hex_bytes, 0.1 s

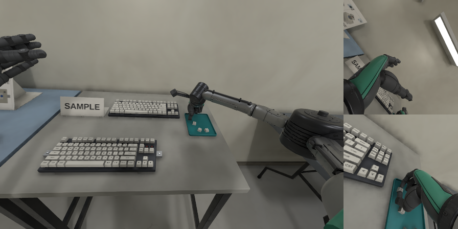R 133 421 583, 1 100 -2, 20 1 98, 3, tips 18 33 107, 18 59 108, 7 43 68, -10 40 61, -21 40 55. L -285 70 316, 73 -17 66, 68 6 -73, 96, tips 15 12 123, 21 -106 124, 4 -106 125, -13 -107 122, -28 -104 102. Camera 1247, 5 57 82, 100 -8 0

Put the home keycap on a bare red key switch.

80A7F079A7FF7FF78EFFF800800800800800800800800800800800800800800800800800800800800800000800800800800800800800800800800800800800800800
